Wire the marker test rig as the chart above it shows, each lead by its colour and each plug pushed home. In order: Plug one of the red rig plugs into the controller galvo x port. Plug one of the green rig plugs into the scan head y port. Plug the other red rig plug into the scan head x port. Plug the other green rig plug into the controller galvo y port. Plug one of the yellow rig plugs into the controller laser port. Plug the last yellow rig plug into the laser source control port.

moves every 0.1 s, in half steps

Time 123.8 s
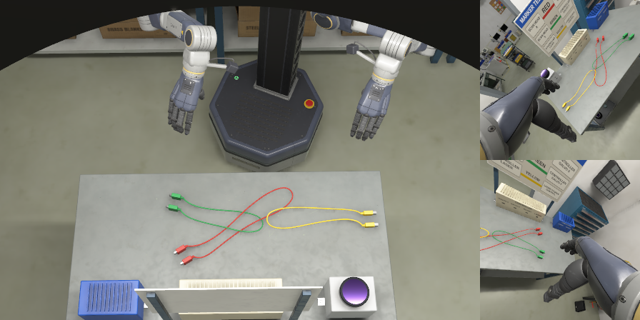C567 R462882452500600500461500408096t515488623i521606624m504606625r487607622l472604602e430869531 L580879447500600500538500592096t515512623i521394624m504394625r487393622l472396602e632878513

R498498504 L498498504
R493504510
R485510521498500498500
R472524538498500494500
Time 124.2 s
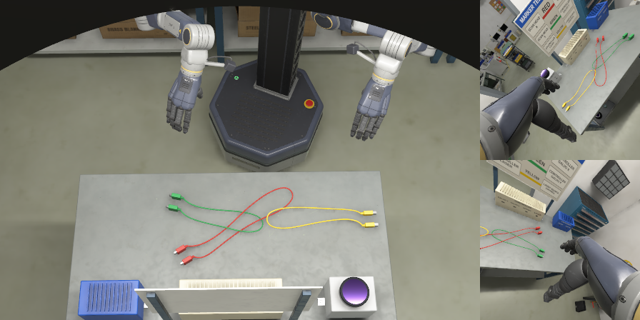C567 R460883454501600499461500408096t515488623i521606624m504606625r487607622l472604602e427870532 L580879447500600500538500592096t515512623i521394624m504394625r487393622l472396602e632878513

R457536554498500492500
R446544567498500492500
R442550573498500492500e428554568
R442552575497500490500e430558580
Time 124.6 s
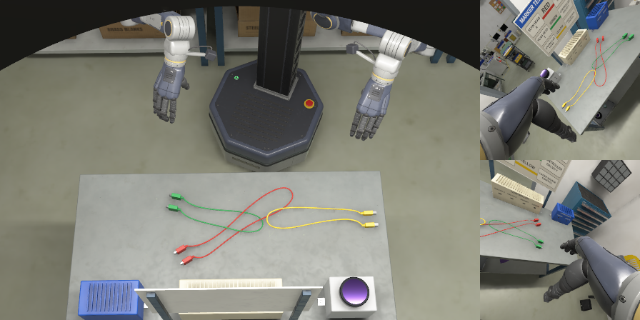C567 R449894468507600497461500408096t515488623i521606624m504606625r487607622l472604602e412881544 L580879447500600500538500592096t515512623i521394624m504394625r487393622l472396602e632878513

R442550575497500490500
R442550575498500492500
R442552575498500492500
R442552575497500490500
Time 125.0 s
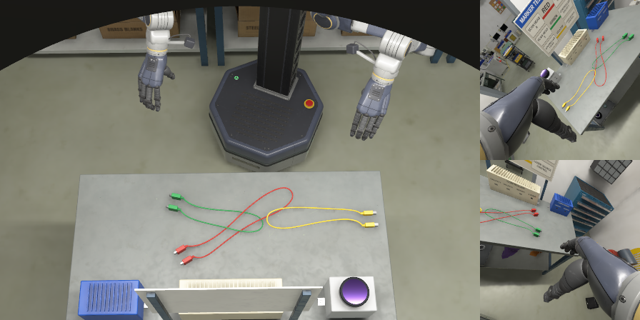C567 R436906484514599494461500408096t515488623i521606624m504606625r487607622l472604602e401896563 L580879447500600500538500592096t515512623i521394624m504394625r487393622l472396602e632878513

R440550575497500490500e481570597
R440552575498500492500e492568603
R442552575498500492500e503572600
R444552573497500490500e515574597
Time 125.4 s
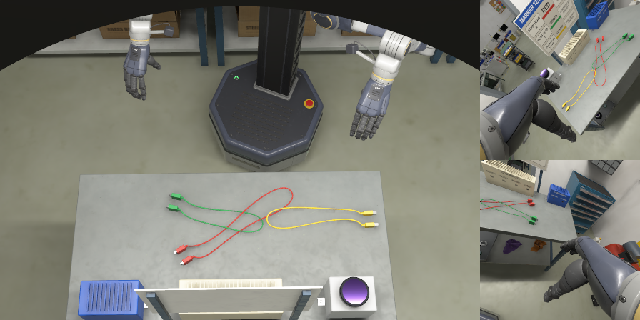C567 R423917500520598491461500408096t515488623i521606624m504606625r487607622l472604602e398912585 L580879447500600500538500592096t515512623i521394624m504394625r487393622l472396602e632878513

R444552573495500490500e527568595
R442552573498498492500e537568588
R442552575498500492500e546564578
R442550575498500492500e550558569
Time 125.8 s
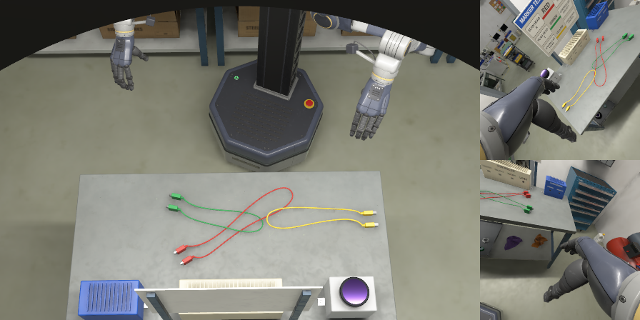C567 R410929516527596489461500408096t515488623i521606624m504606625r487607622l472604602e406927605 L580879447500600500538500592096t515512623i521394624m504394625r487393622l472396602e632878513

R442552573498500492500e551552561
R444550571498500492500e551544549
R448546567498500492500e546534540
R457538556498500494500e533522526
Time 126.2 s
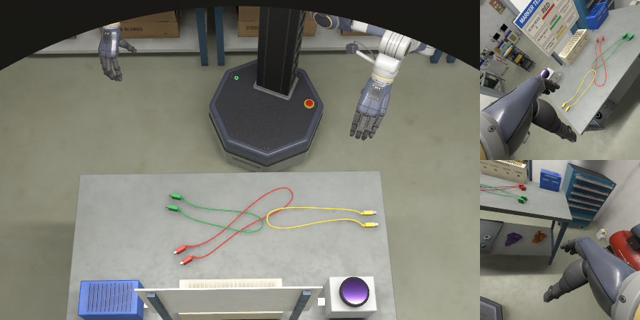C567 R399938529532594486461500408096t515488623i521606624m504606625r487607622l472604602e417937617 L580879447500600500538500592096t515512623i521394624m504394625r487393622l472396602e632878513

R472528540498500496500e521514517
R485514521500500498500
R494504508
R500500502500500500500
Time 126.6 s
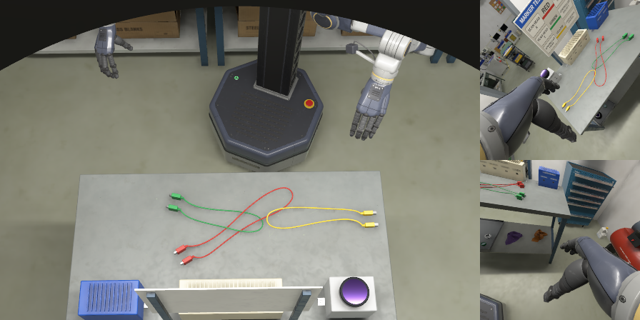C567 R395942534534593486461500408096t515488623i521606624m504606625r487607622l472604602e421939619 L580879447500600500538500592096t515512623i521394624m504394625r487393622l472396602e632878513

R500498502
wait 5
R502498502
hold
hold
hold
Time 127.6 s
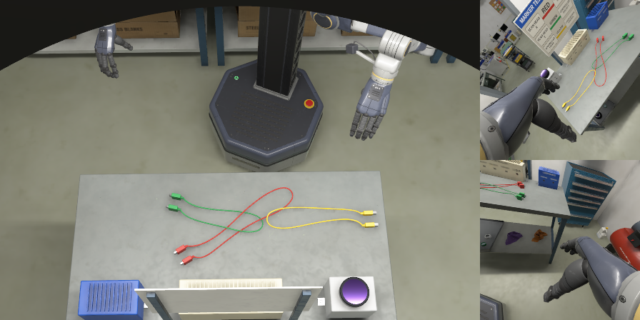C567 R395942534534593486461500408096t515488623i521606624m504606625r487607622l472604602e421939619 L580879447500600500538500592096t515512623i521394624m504394625r487393622l472396602e632878513

Le495510488
Le486526471
Le480536461
Le482530469
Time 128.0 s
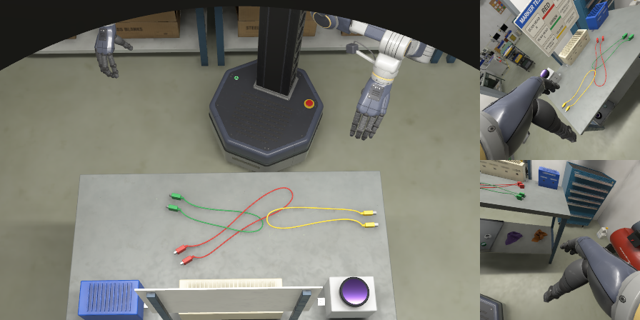C567 R395942534534593486461500408096t515488623i521606624m504606625r487607622l472604602e421939619 L580879447500600500538500592096t515512623i521394624m504394625r487393622l472396602e629883508

hold
hold
hold
B502500501
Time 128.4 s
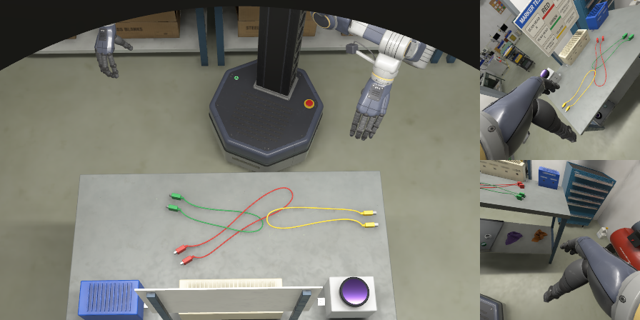C567 R395942534534593486461500408096t515488623i521606624m504606625r487607622l472604602e421939619 L580879447500600500538500592096t515512623i521394624m504394625r487393622l472396602e628885506

B509499505
B518498511
B526498516
B534497520
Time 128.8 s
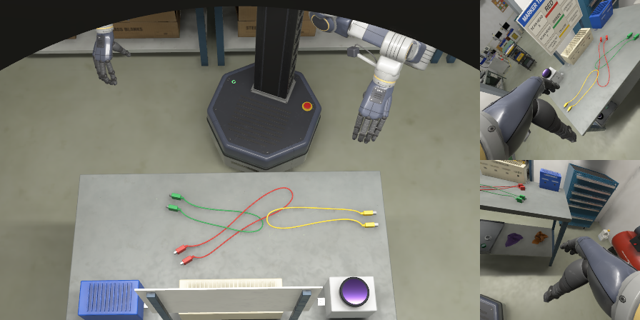C567 R394942525535593486464500407096t515488623i521606624m504606625r487607622l472604602e416939610 L581879443500600500536500593096t515512623i521394624m504394625r487393622l472396602e627885503

L500502496 B542497524
B548496528
B552496531
B556496534
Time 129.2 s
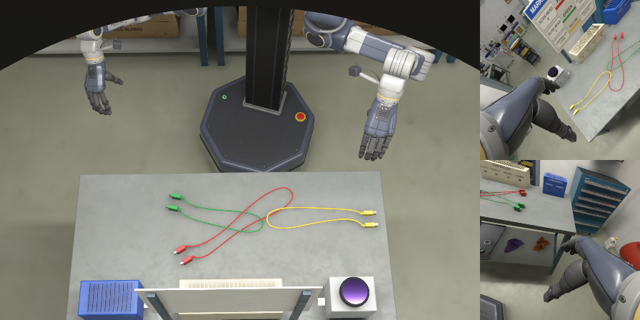C567 R390942495536593490472500404096t515488623i521606624m504606625r487607622l472604602e406939582 L584879429500600500528500596096t515512623i521394624m504394625r487393622l472396602e625885493

B559496535
B561496536
B561496536
B560496536
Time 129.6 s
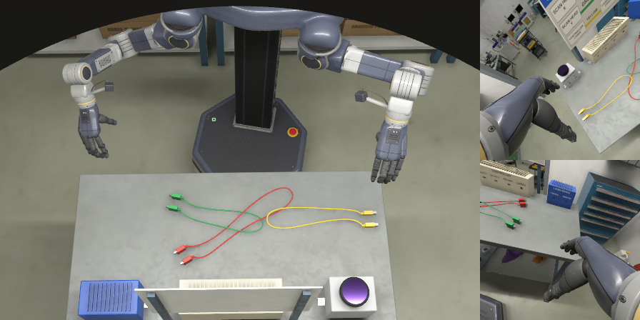C567 R390942456537593494483500402096t515488623i521606624m504606625r487607622l472604602e396939545 L589879412500600500517500599096t515512623i521394624m504394625r487393622l472396602e624885481

B557496534
B554496532
B549496529
R501498504 B543496526
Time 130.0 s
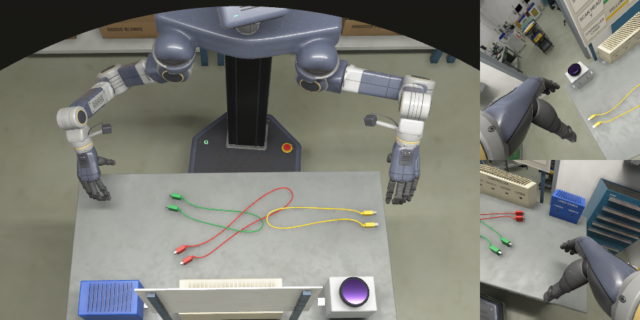C567 R393942422537593497493500400096t515488623i521606624m504606625r487607622l472604602e390939511 L596879398500600500507500600096t515512623i521394624m504394625r487393622l472396602e623885469

B536497521
B528498517
B520498512
B511499507
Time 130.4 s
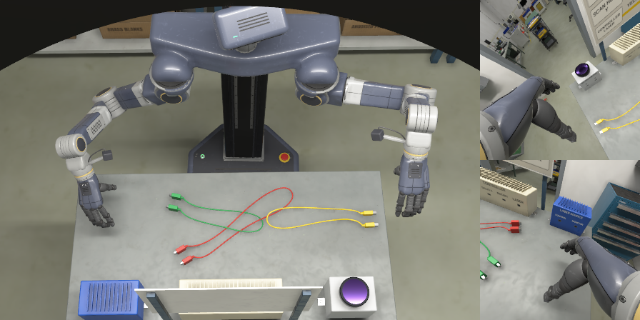C567 R397942403537593500498500400096t515488623i521606624m504606625r487607622l472604602e389940492 L601879390500600500502500600096t515512623i521394624m504394625r487393622l472396602e624885463

hold
hold
hold
hold
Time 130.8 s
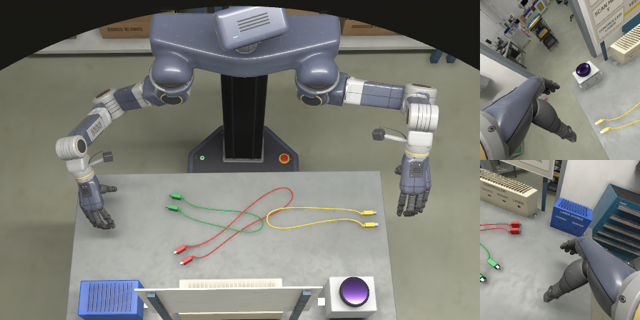C567 R397942403537593499498500400096t515488623i521606624m504606625r487607622l472604602e389940491 L601879391500600500501500600096t515512623i521394624m504394625r487393622l472396602e624885463

hold
R500496500 L500496500
R499484504e500486500 L501484504e500486500
R501468504e500468500 L501468504e500468500
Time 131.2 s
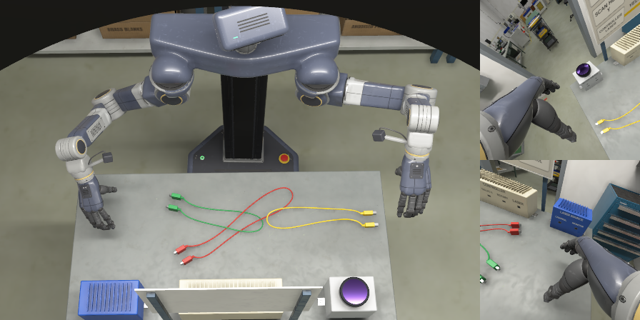C567 R397940402537593500498500400096t515488623i521606624m504606625r487607622l472604602e389938491 L601878390500600500501500600096t515512623i521394624m504394625r487393622l472396602e624884463

R499456504e500458500 L501456504e500458500
R499456502e499456497 L499454504e499456497
R500462500e503460499 L499462502e500462500
R500476500e502474501 L500476500e500476500
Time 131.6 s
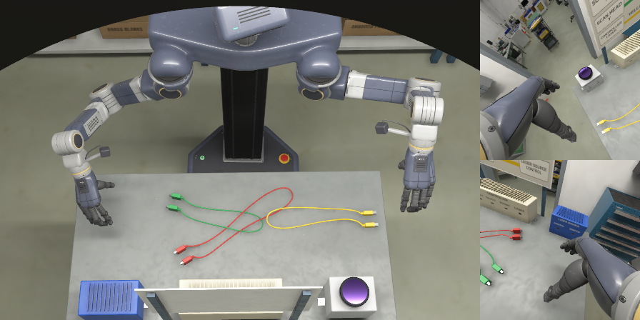C567 R397931402537593499498500400096t515488623i521606624m504606625r487607622l472604602e389929490 L601868390500600500501500600096t515512623i521394624m504394625r487393622l472396602e624874463

hold
hold
E499501
E484513
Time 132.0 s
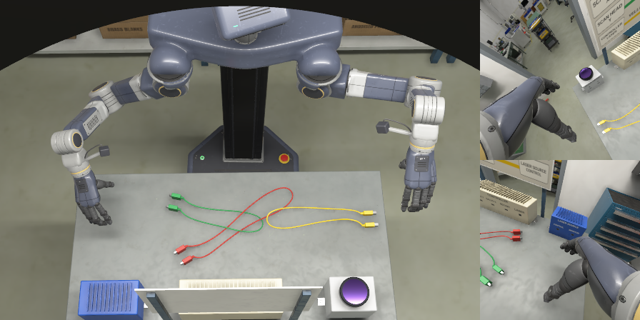C567 R397930402537593499498500400096t515488623i521606624m504606625r487607622l472604602e389928491 L601867390500600500501500600096t515512623i521394624m504394625r487393622l472396602e624874463

E458534
E433555
E424562
E438551
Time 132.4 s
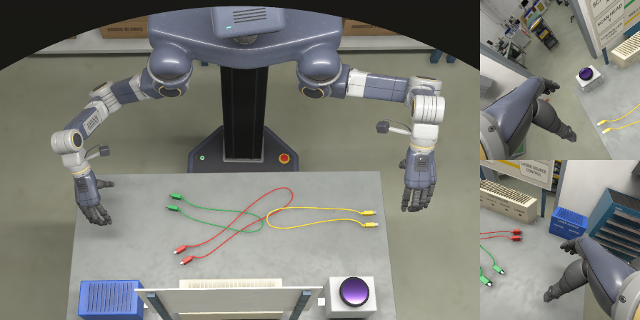C567 R397930402537593499498500400096t515488623i521606624m504606625r487607622l472604602e389928491 L601867390500600500501500600096t515512623i521394624m504394625r487393622l472396602e624873463

hold
hold
hold
hold
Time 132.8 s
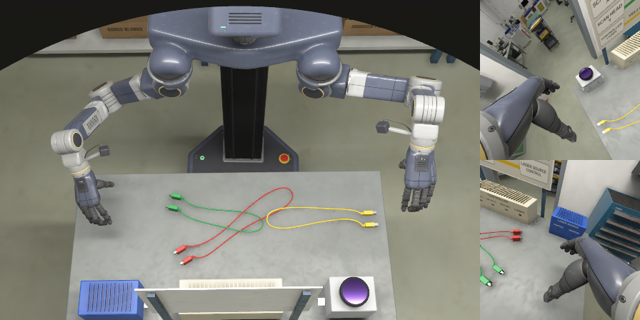C567 R397930402537593499498500400096t515488623i521606624m504606625r487607622l472604602e389928491 L601867390500600500501500600096t515512623i521394624m504394625r487393622l472396602e624873463

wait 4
Li501500500r500508501l500501501
Li502500500m501500500r500538496l502520507
Li502500500m502500500r502562471l505552498
Lr502551451l507561471
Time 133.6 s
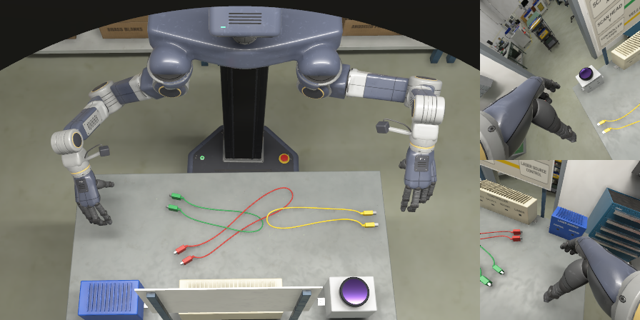C567 R397930402537593499498500400096t515488623i521606624m504606625r487607622l472604602e389928491 L601867390500600500501500600096t515512623i523395624m505394625r487437614l474423609e624873463

Lr503523453l505538452
Ll502511465
Ll500499484
Lr500500498
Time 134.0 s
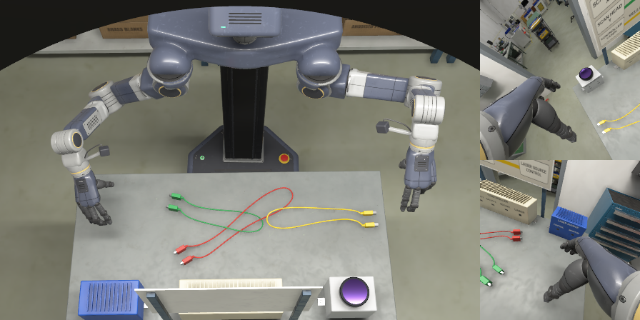C567 R397930402537593499498500400096t515488623i521606624m504606625r487607622l472604602e389928491 L601867390500600500501500600096t515512623i523394624m506394625r490460567l479461562e624873463

L492504502t500492501i500511501m500508500r500500499l500500497e502498508
L480512501498496502500t500488501i500515501m500512500e502492514
L458524499498494504500t500487501i501513500m500512500e502500510
L434536496498492508500t500488500i501511500m500512500e500514494
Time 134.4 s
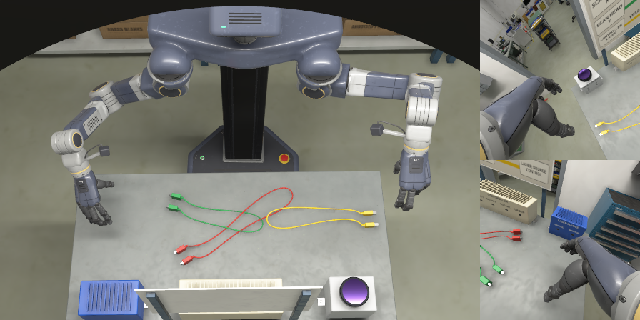C567 R397930402537593499498500400096t515488623i521606624m504606625r487607622l472604602e389928491 L596870389498600499499501600078t515500624i523409625m506405625r490460566l478461559e624873465

L418546493496488510500t500487500i500512500m500512500e498520484
R500500502 L412552491494486510500t500487500i500512500m500512500e495524478
L410554491496488510500t500488500i500512500m500512500e493522470
L408554491496488510500t500490500i500512500m500512500e491518464
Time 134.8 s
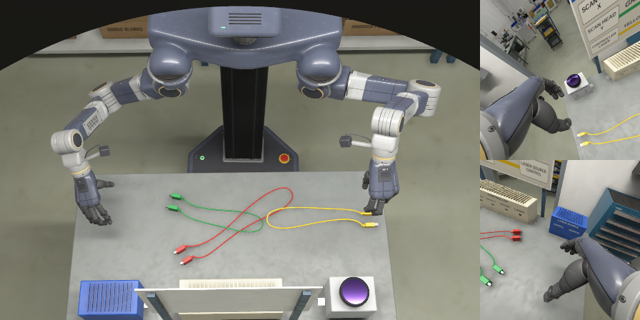C567 R397930402537593500498500400096t515488623i521606624m504606625r487607622l472604602e389928491 L577882387491600496490503599047t515485624i524424625m506421625r490460566l478461559e623878460

L408552491494486510500t500491500i500505500m500512500e489514460
L410554493496486510500t500491500i500505500m500505500e485514452
L410552493496486512500t500497500i500503500m500505500e478508447
L408554491496486512500t500496500e474506441
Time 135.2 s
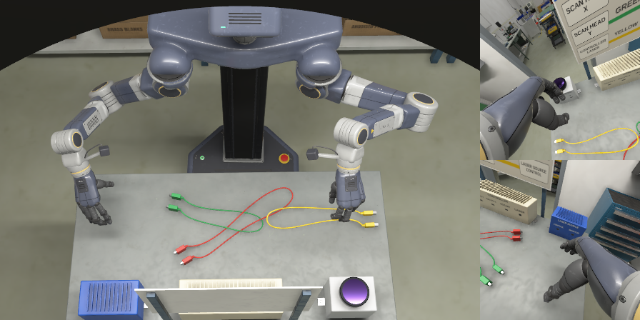C567 R397930402537593499498500400096t515488623i521606624m504606625r487607622l472604602e389928491 L556893384484598492479505598028t515475625i524432626m506431625r490460566l478461559e620880450

L408554491496488510500t500495499i500503499m500504499r500500499
L410552493494488510500t500498500i500501500m501501500r499500500
L410552493494486510500
L410554493496486510500m500499500e442510428
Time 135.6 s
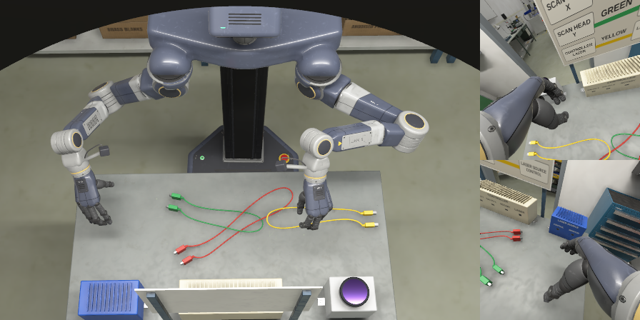C567 R397930402537593500498500400096t515488623i521606624m504606625r487607622l472604602e389928491 L538904381479597487471506595022t515472624i524434625m506434625r490460566l478461559e611882435

L410554491496486510500e436510430
L410552491494486512500r501500500e428518434
L408552493494486512500e422526438
L408554493496488510500e412526443
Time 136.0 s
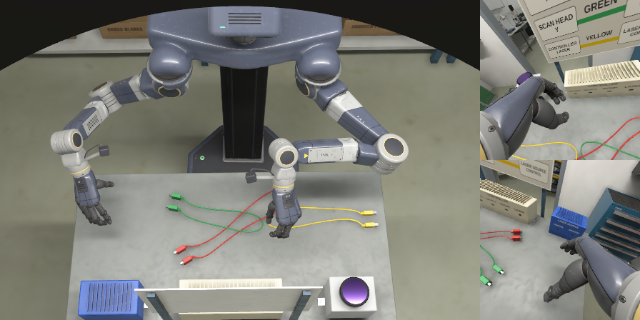C567 R397930402537593499498500400096t515488623i521606624m504606625r487607622l472604602e389928491 L515917378472594481459506591024t515473625i524434625m506433625r490460566l478461559e595886420

L410554493496488510500e408528451
L410554491496486510500e409532459
L410552491494486510500
L410554493494486510500
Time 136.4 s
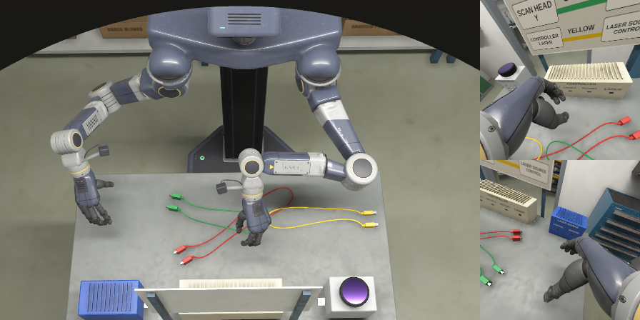C567 R397930402537593500498500400096t515488623i521606624m504606625r487607622l472604602e389928491 L494930375467591475450506586024t515473625i524434625m506433625r490460566l478461559e575893410

L412554493496486512500e408538487
L412554493496488512500e410530493
L412552493496488510500e410540503
L416550493496488510500e410538509
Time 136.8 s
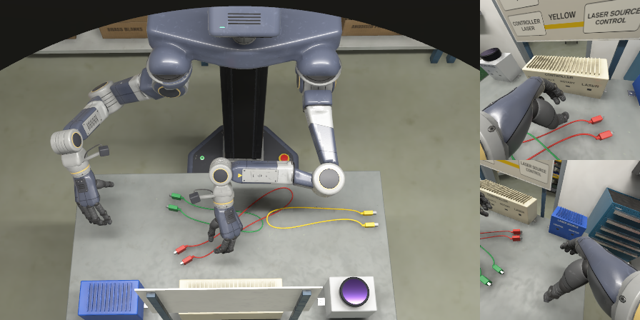C567 R397930402537593499498500400096t515488623i521606624m504606625r487607622l472604602e389928491 L474942373463588469441504581024t515473625i524434625m506433625r490460566l478461559e554901408

L432540494496490508500
L452528496496494506500
L474514499498496504500
L492504500
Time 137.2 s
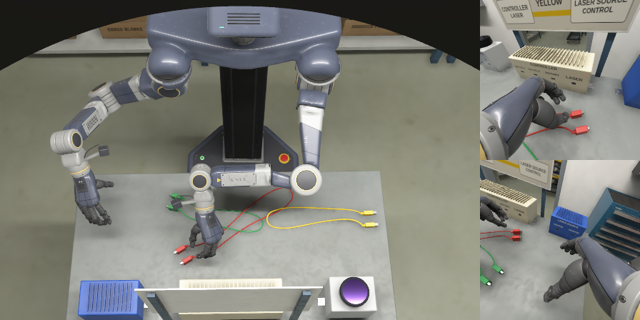C567 R396930402537593499498500400096t515488623i521606624m504606625r487607622l472604602e389928491 L462949371462586465436503577024t515473625i524434625m506433625r490460566l478461559e542905410

hold
hold
hold
hold
hold
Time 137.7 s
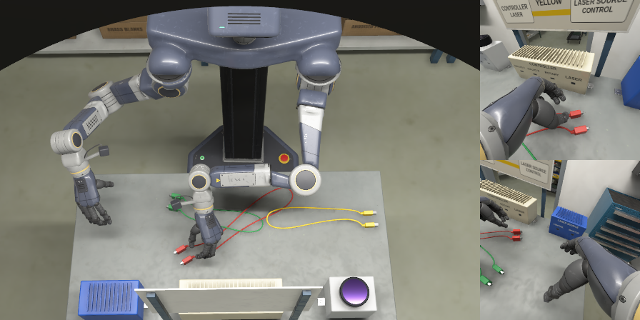C567 R397930402537593499498500400096t515488623i521606624m504606625r487607622l472604602e389928491 L462949371461585465436502577024t515473625i524434625m506433625r490460566l478461559e542905410

hold
L504498504
hold
hold
L502498502
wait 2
L498508500
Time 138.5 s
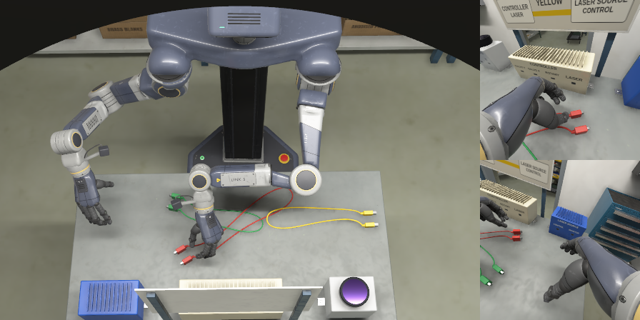C567 R397930402537593499498500400096t515488623i521606624m504606625r487607622l472604602e389928491 L462949371461585465436502577024t515473625i524434625m506433625r490460566l478461559e542905410

L492518496500500502500
L488532492
L486540490
L488538492
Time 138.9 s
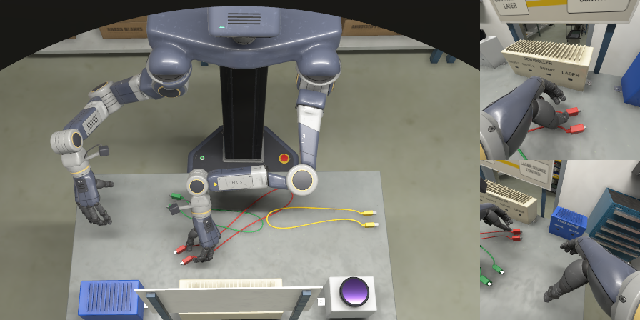C567 R397930402537593499498500400096t515488623i521606624m504606625r487607622l472604602e389928491 L459955369461585466436502577024t515473625i524434625m506433625r490460566l478461559e539908411

L490532494e486506506
L494524498e490502504
L498516500
hold
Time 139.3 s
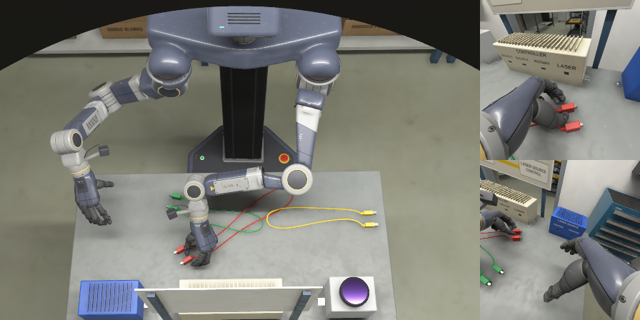C567 R397930402537593499498500400096t515488623i521606624m504606625r487607622l472604602e389928491 L457961368461585465436502577024t515473625i524434625m506433625r490460566l478461559e537909413

L502502502
hold
L502498502
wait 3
Lt500494500i500505500m500504500
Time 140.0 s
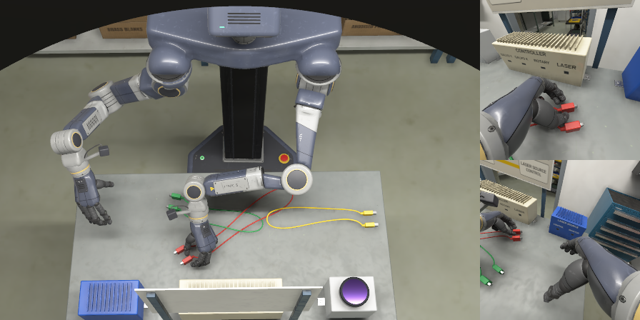C567 R397930402537593499498500400096t515488623i521606624m504606625r487607622l472604602e389928491 L457961368461585466436502577024t515473625i524434625m506433625r490460566l478461559e537910413

hold
L502500502t500495500i500506500m500504500
Lt500495500i500506500m500504500
Lt500495500i500506500m500504500
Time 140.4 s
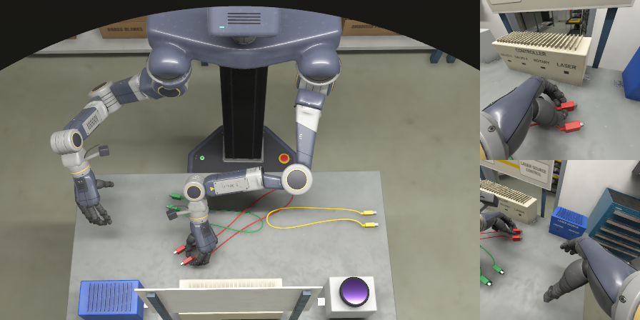C567 R397930402537593499498500400096t515488623i521606624m504606625r487607622l472604602e389928491 L457962368461585466436502577012t515466625i524441626m506439625r490460566l478461559e537910413

Lt500499500i500502500m500505500
Lm500505500
Lt500500499m500505500
Lm500506500
